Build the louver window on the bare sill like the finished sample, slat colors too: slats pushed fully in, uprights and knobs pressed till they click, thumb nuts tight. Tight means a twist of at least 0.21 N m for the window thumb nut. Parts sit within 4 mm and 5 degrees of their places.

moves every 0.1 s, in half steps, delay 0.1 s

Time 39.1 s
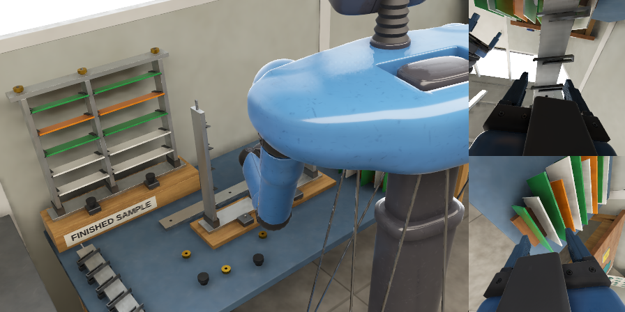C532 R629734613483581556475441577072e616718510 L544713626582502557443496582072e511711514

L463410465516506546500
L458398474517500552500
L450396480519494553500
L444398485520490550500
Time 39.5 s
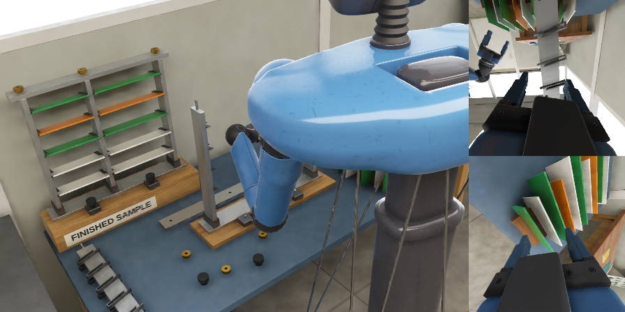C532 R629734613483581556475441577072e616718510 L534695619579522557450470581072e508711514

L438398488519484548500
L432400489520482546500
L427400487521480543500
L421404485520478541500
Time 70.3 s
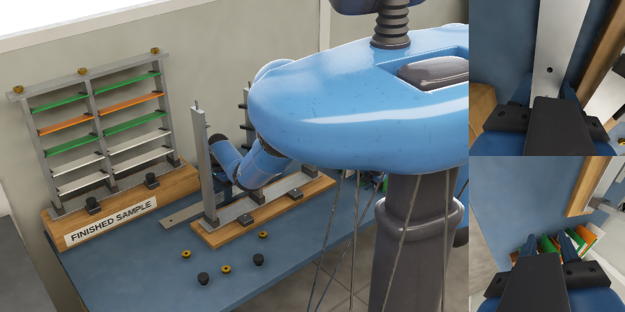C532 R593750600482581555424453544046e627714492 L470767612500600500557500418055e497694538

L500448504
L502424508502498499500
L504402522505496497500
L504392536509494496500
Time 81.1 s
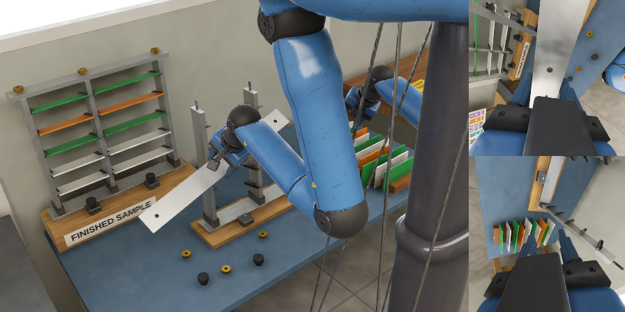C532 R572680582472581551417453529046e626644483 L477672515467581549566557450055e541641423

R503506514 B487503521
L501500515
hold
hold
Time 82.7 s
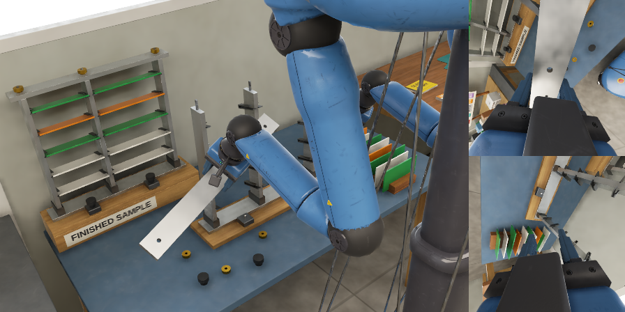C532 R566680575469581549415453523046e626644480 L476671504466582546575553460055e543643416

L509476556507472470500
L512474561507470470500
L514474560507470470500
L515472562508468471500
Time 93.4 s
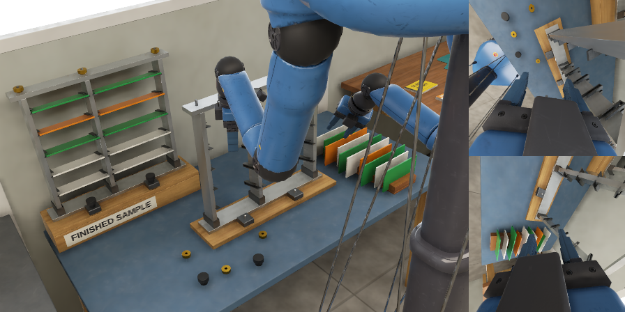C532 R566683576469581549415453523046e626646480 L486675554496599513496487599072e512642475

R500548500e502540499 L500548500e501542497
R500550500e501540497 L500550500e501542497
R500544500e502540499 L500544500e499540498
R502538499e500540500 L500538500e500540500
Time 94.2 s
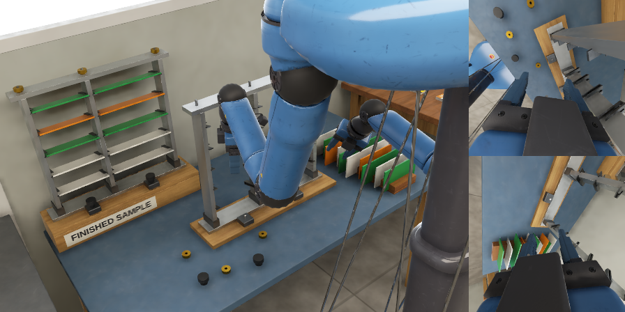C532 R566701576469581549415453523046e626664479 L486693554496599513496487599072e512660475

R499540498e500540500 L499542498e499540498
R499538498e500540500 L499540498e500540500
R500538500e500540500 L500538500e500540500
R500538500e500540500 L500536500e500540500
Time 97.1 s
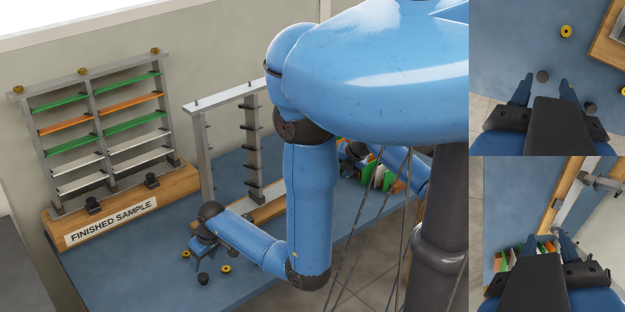C532 R566720575469581549415453523046e626684480 L457750509477594525571498571055e526688438

L500534500
L501516502
L500504500
hold
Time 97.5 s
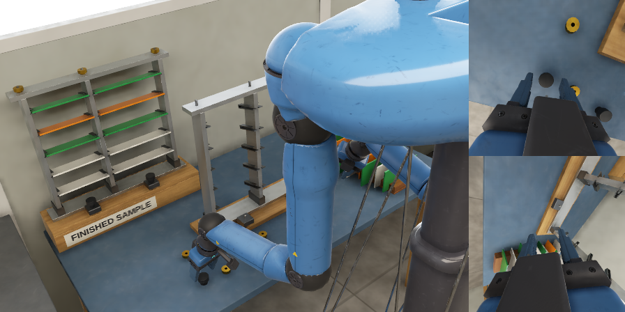C532 R566720576469581549415453523046e626684480 L457758508476594525572500569055e526688438

hold
L500508500
L501516502
L501522502
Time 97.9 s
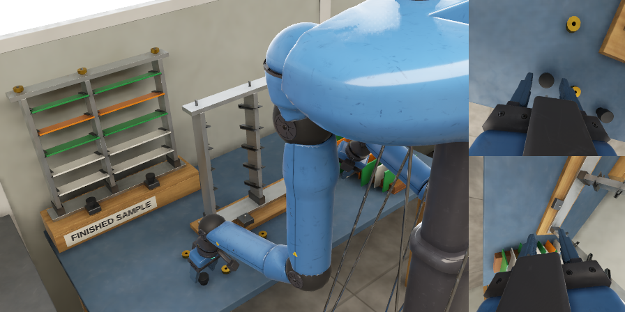C532 R566720575469581549415453523046e626684480 L457758508476594525572500569055e526688438

L500526500500502500500
L502526499
L502520499
L500512500
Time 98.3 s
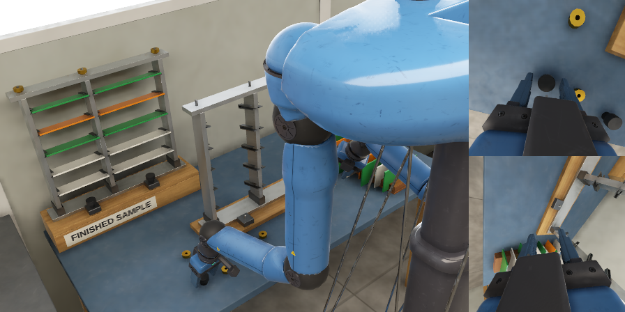C532 R566720575469581549415453523046e626684480 L457765508477594525573500569055e525688439

hold
hold
L500500500500500500460
L500500500500500500460
L500500500500500500460
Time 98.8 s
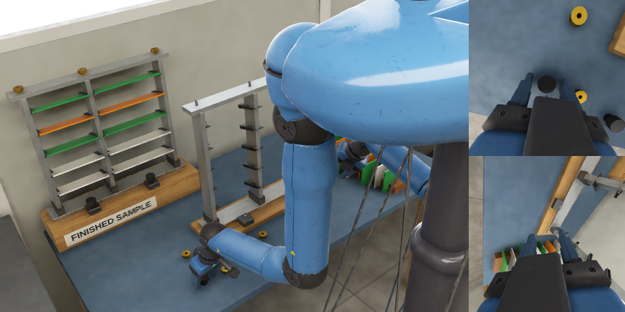C532 R566720575469581549415453523046e626684480 L457766508477594525573500569055e525688439

L500500500500500500460
L500500500500500500467
hold
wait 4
L500488500
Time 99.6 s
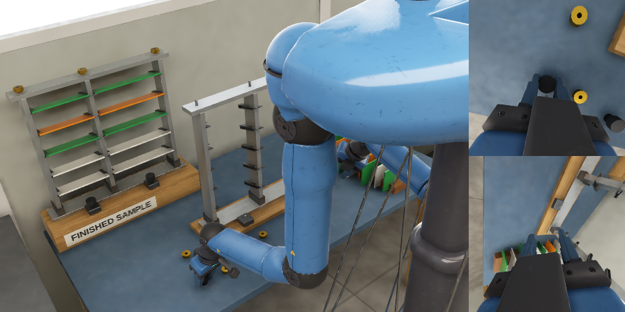C532 R566720575469581549415453523046e626684480 L457766508477594525573500569032e525688439

L500476500
L504466503
L508460512500502500500
L518464536500508500500
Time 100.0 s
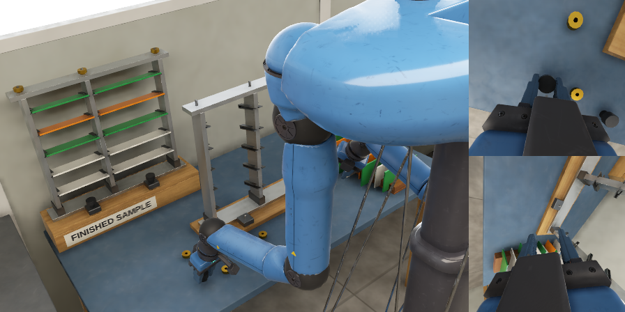C532 R566720575469581549415453523046e626684480 L457761509476594525572500569032e526688439

L528474562500512500500
L540478585499516498500
L548478599499520498500
L553478603499520498500
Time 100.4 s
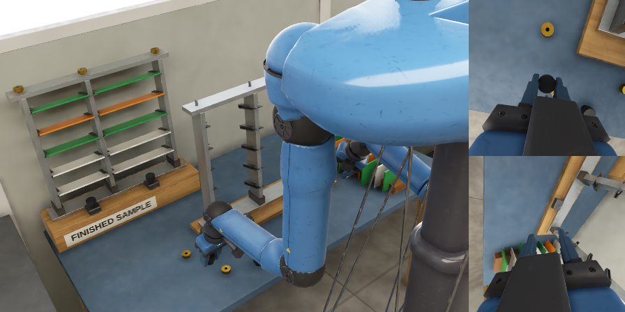C532 R566720575469581549415453523046e626684480 L463754521479594526578500562032e522688442

L554478605501518497500
L556480604501518497500
L557480603502520499500
L556482602500520500500
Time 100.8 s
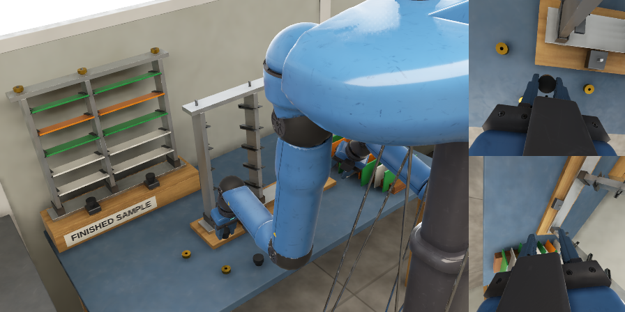C532 R566720575469581549415453523046e626684480 L475750544483594529586500551032e517687455

L552484597500518500500
L546490584499516498500
L536498565499514498500
L523514538
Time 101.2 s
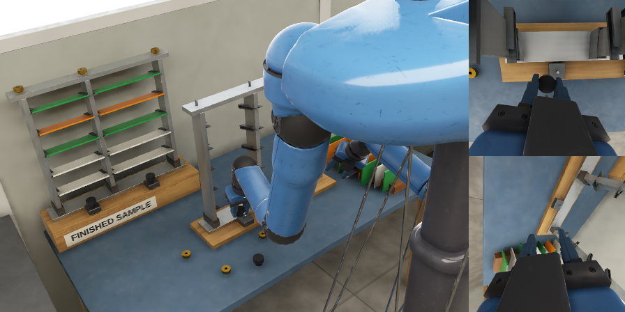C532 R566720576469581549415453523046e626684480 L487747566487595530592500538032e515682471

L510526515502504499500
L502522504
L499510498
hold
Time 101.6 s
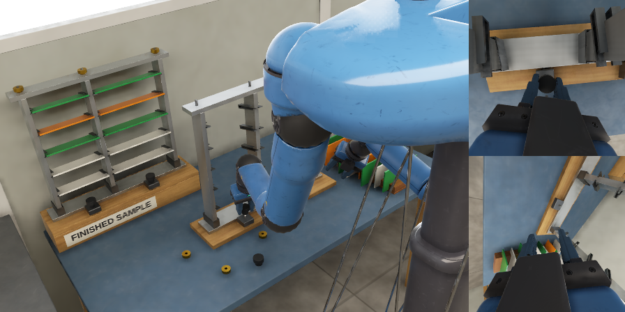C532 R566720576469581549415453523046e626684480 L490751571489595531594500534032e515680477

L500500500
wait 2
L500500500
hold
L500502500
L500504500
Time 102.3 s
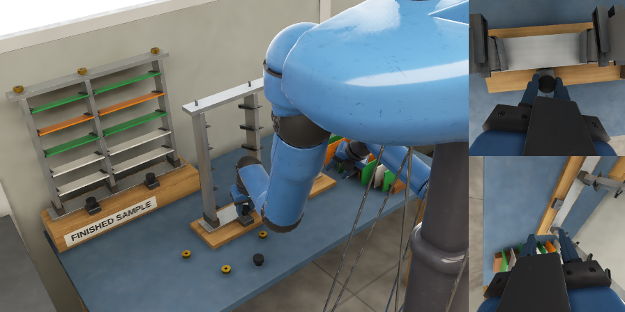C532 R566720575469581549415453523046e626684480 L490752571489594531594499534032e515680477

L500504500501500502500
L500504500
L500506500
L500508500
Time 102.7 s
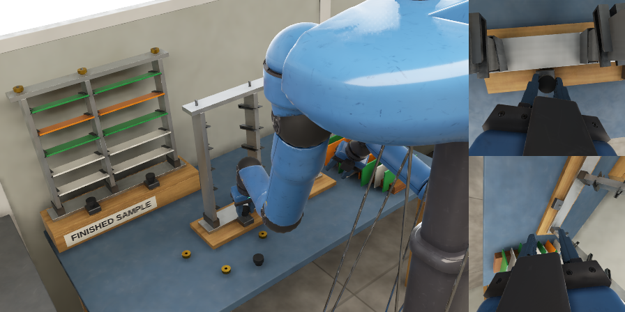C532 R566720576469581549415453523046e626684480 L490753571489594531594500534032e515680477

L500510500
L500510500
L500510500
L500508500
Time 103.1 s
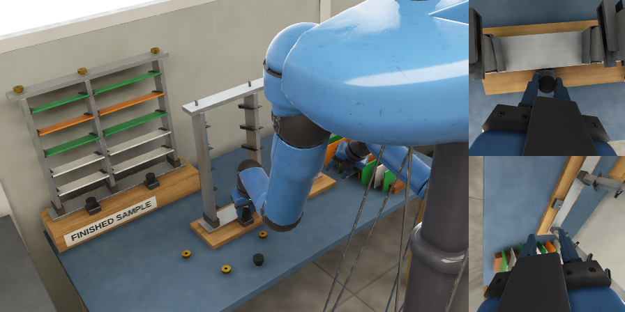C532 R566720576469581549415453523046e626684480 L490755571489594531594500534032e515680477

L500506500
L502508499
L502510499
L499512498
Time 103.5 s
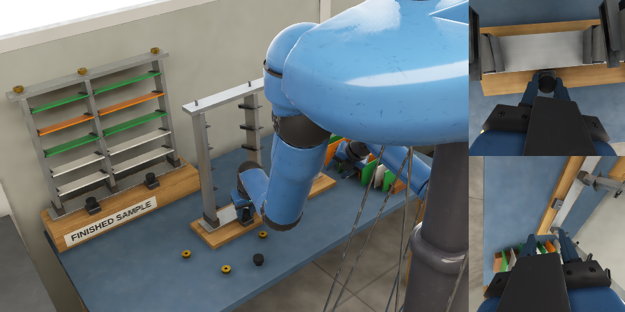C532 R566720575469581549415453523046e626684480 L490756571488594532594500534032e515680478

L499516498
L501518497
L501520497
L501524497
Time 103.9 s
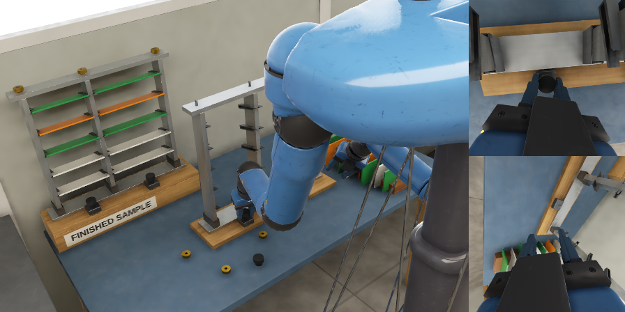C532 R566720575469581549415453523046e626684480 L490756571488594532594500534032e515680478

L502526499
L499502503500500500500
L500502500497500499500
hold
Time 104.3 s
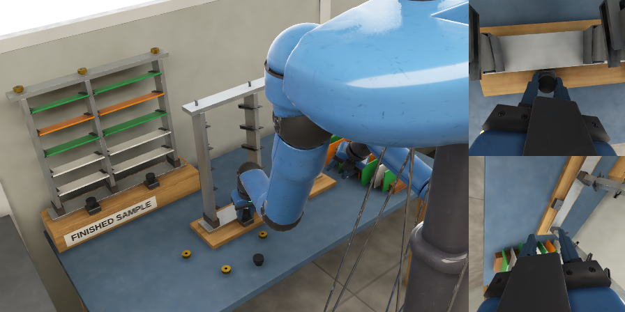C532 R566720575469581549415453523046e626684480 L490756571488594532594500534032e515680478

hold
L501502502500500500500
hold
L500502500
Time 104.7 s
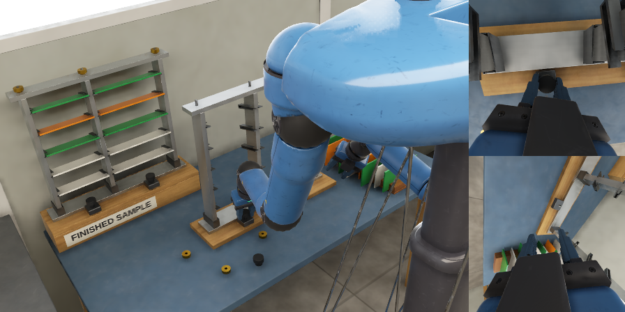C532 R566720575469581549415453523046e626684480 L490756571488594532594500534032e515680478

L502500499
L502496499
L502494499
L502492499
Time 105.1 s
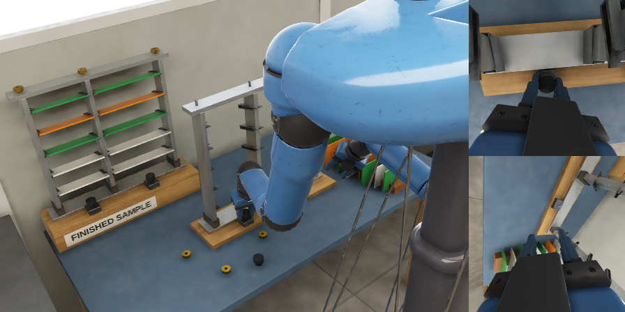C532 R566720576469581549415453523046e626684480 L490756571488594532594500534032e515680477

hold
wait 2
L502496499
L502500499499500498516
hold
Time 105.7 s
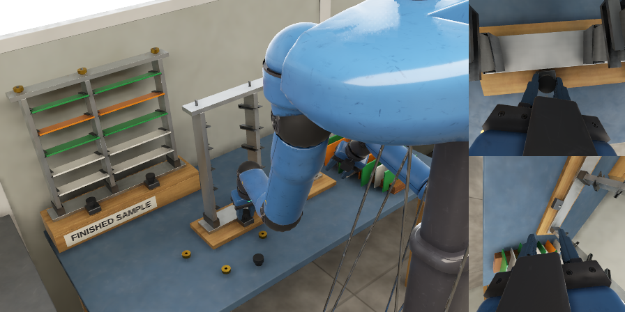C532 R566720576469581549415453523046e626684480 L490756571488594532594500534032e515680477

hold
hold
hold
hold
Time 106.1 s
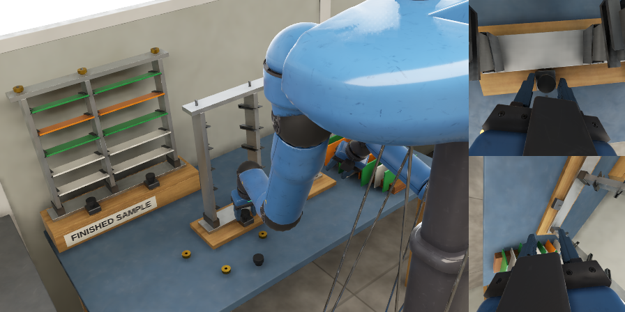C532 R566720576469581549415453523046e626684480 L490756571489594531594500534048e515680478

L499498498
L500488500
R499500498 L500476500
R493504495498502501500 L499462498
R484508490494506501500 L497454490501498502500
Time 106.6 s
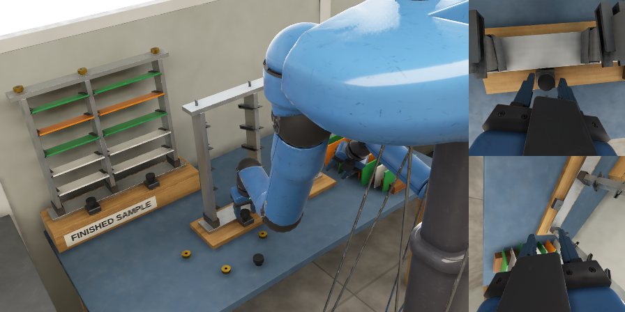C532 R566720575469581549415453524046e626684480 L490752571489594531594500534048e515680477

R467514478489512501500 L489452470505494502500
R450522467485516501500 L482454449508488503500
R435532454479522499500 L476452423511484504500
R422538445477528498510 L469446406513482503500
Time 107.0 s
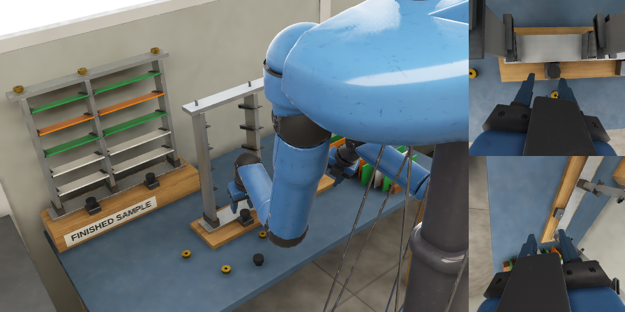C532 R557725570473586544418456537046e627685485 L487742563485593535592499540048e517684467

R416538437475532499500 L468446398513482503500
R415538435475532499500 L468448398513480505500
R413538436474532497500 L467448396513480505500
R414536433474534497500 L469446395511480504500
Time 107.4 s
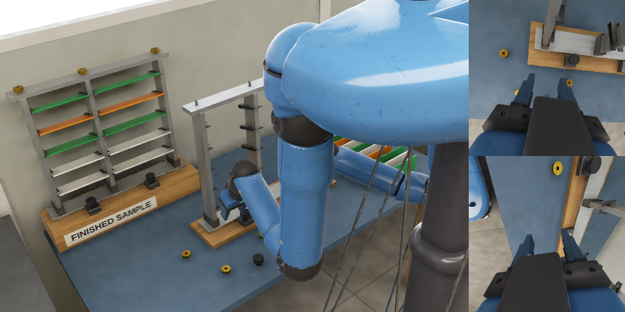C532 R538733556484593533430466563056e620688498 L480729540478588542585497553048e522688445

R414534433475534499500 L471446396511480504500
R413534431475534499500 L472448398512480505500
R415536430476534496500 L474454410510482506500
R417536431476534496500 L480462427507486505500
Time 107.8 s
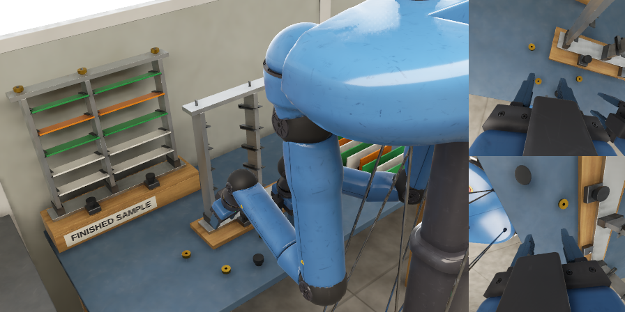C532 R521740543492598520446478582056e602688506 L474719520470584545577494563048e532687427

R420536437476534496500 L487474451504490503500
R430534443479532497500 L492484470503492501500
R448534457483524497500 L496494487
R467536474488516499500
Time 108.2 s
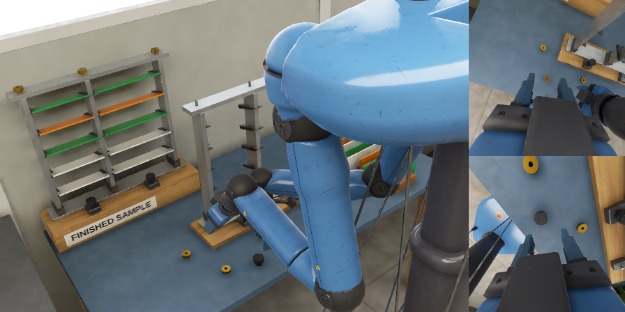C532 R502750527500600504471496596056e582683509 L471712508464581546572493569048e539685420

R485538487494508501500 L500498500
R496538497
R501526502
R501512502 L500500500
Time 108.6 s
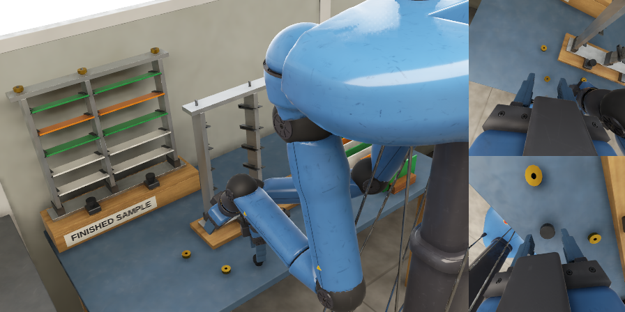C532 R499758525500600500476500597056e576681510 L471712508464581546572493569048e540685420

R500504500
hold
R500500500
hold
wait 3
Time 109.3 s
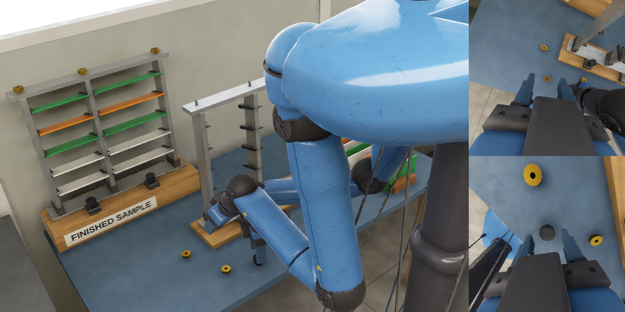C532 R499759525500600500476500597056e575680510 L471712508464581546572493569048e540685420

L501500502
hold
L500500500
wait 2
R500506500
R500516500500502500500
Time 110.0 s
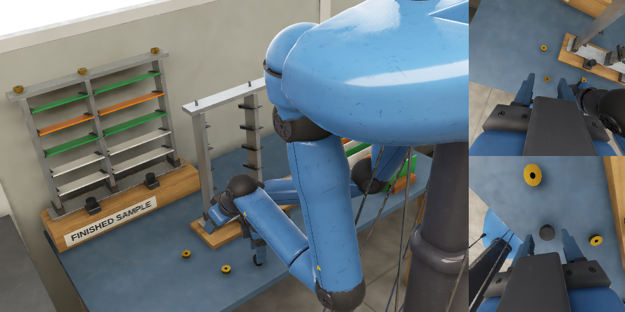C532 R499759525500600500476500597056e575680510 L471712508464581546572493569048e540685420

R498522501
R498524501
R500524500
R500520500
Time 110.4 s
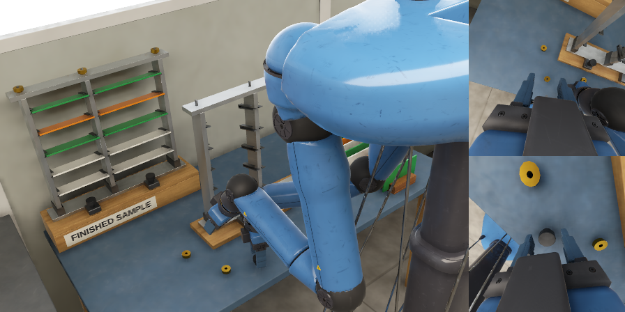C532 R499764525500600500477500597056e573680510 L471712508464581546572493569048e540685420

R499510498
R499504498
hold
hold
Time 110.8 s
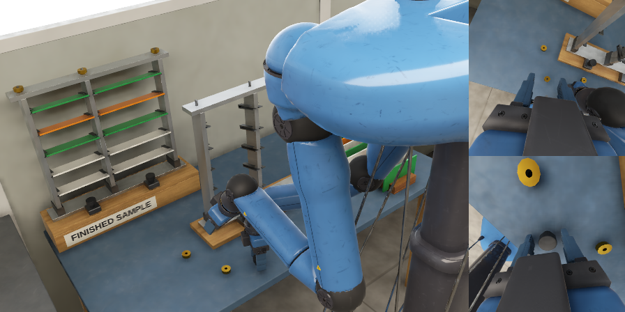C532 R499767525500600500477500597056e572679510 L471712508464581546572493569048e540685420

R500498500500500500460
R501498502500500500460
R501500502500500500460
R500500500
R499500498500500500460
R500500500500500500490
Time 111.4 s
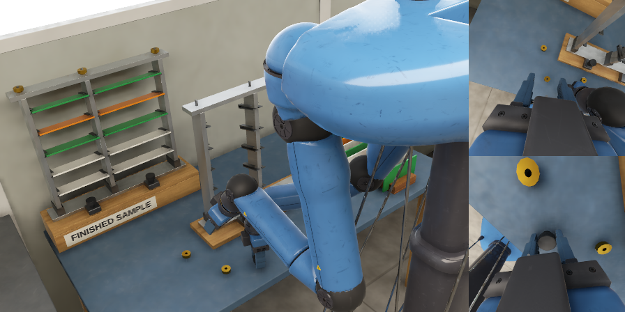C532 R499766525500600500477500597033e572679510 L471712508464581546572493569048e540685420

R500500500500500500490
R500498500500500500490
hold
R500500500
hold
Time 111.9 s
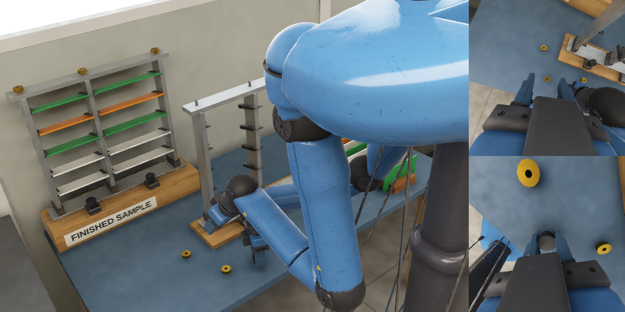C532 R499766525500600500477500597032e572679510 L471712508464581546572493569048e540685420

hold
hold
R500488500
R503474501
R504464505500502500500
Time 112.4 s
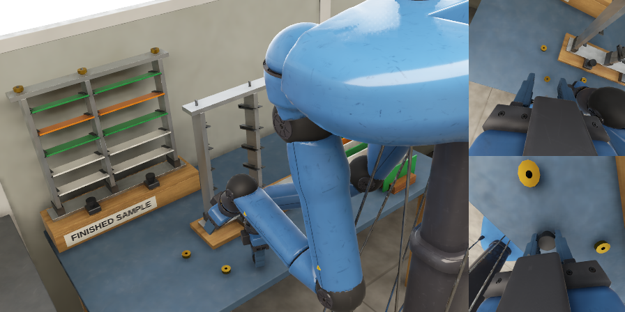C532 R499765525500600500477500597032e573679510 L471712508464581546572493569048e540685420

R507460514500506500500
R515464539499514498500
R527474565499524498500
R539480588499532498500
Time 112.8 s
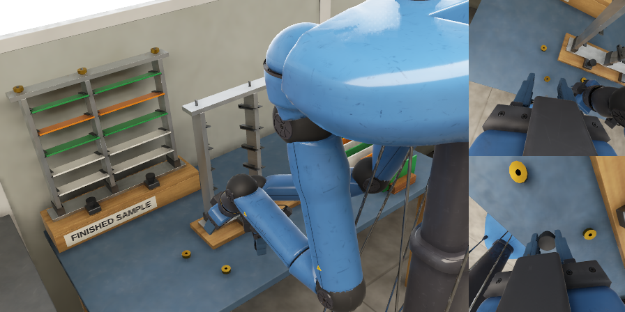C532 R501757529500600500482500598032e577681511 L471712508464581546572493569048e540685420

R544482603499534498500
R547482609499534498500
R549484609501534497500
R549484609501536497500
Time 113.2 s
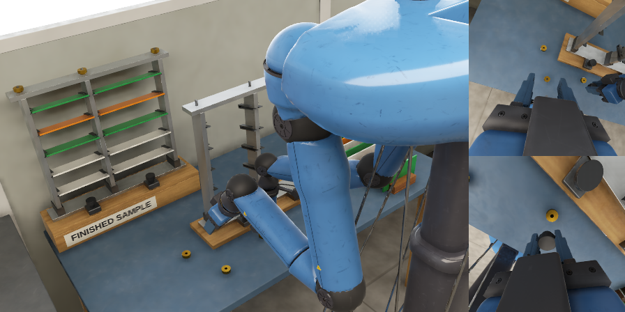C532 R510753551501600498507502600032e581682517 L471712508464581546572493569048e540685420

R550484607501536497500
R552484606502534499500
R555484607503534501500
R556486606504536500500
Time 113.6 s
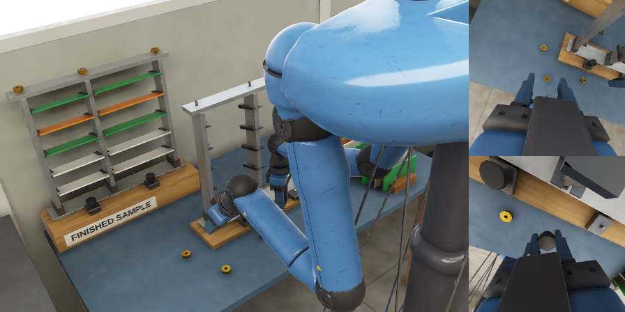C532 R523749578501600498537501593032e583680526 L471712508464581546572493569048e540685420

R552488601504536500500
R545494587503532501500
R534502570502526499500
R521516543502516499500
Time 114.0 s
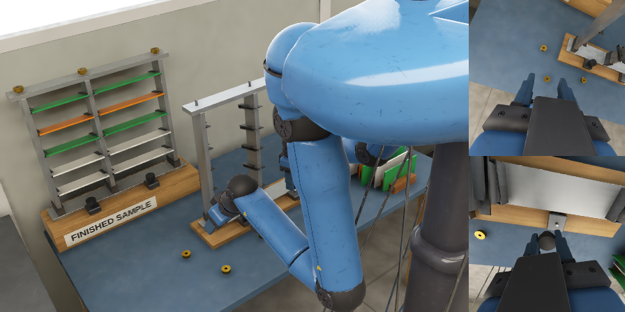C532 R534748599500600500560500580032e584677536 L471712508464581546572493569048e540685420

R509528518500508500500
R503524505
R500512500
hold
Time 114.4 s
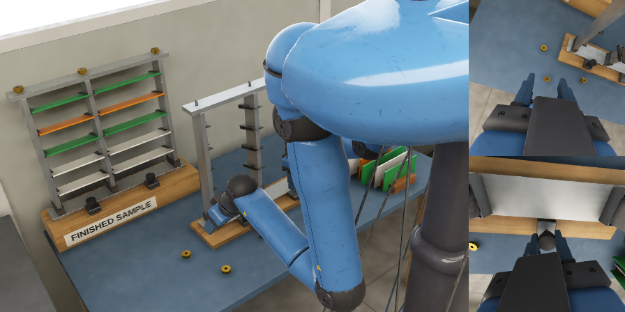C532 R536752603500600500564500577032e583675541 L471712508464581546572493569048e540685420

hold
hold
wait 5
R497500499501500502500
R496502500
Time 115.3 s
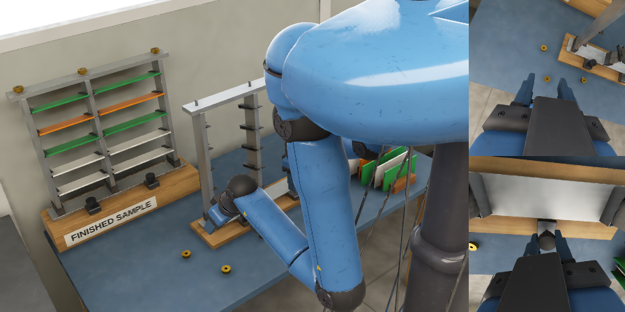C532 R536753603500600500564500577032e583675541 L471712508464581546572493569048e540685420

hold
R498502501
R500504500
R500506500
